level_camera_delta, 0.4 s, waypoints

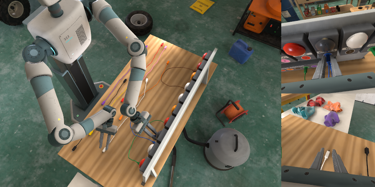R -267 1393 328, -20 71 -68, -96 0 28, 32. L 69 1236 354, 60 71 -36, -52 0 -85, 18. Base. Camera 1446, -2 89 46, 100 2 0

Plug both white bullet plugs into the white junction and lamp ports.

R500500500500499500500 L496496502500500499510 B500500500
